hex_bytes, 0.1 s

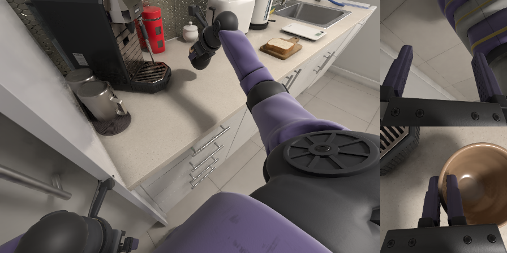R 11 269 538, -45 71 55, 70 -10 71, 7. L -155 397 -1, 0 100 0, 100 0 -3, 68. Camera 380, 0 79 62, 100 0 0

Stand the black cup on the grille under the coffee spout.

81D8047E4800800800FE6800800800800800800000
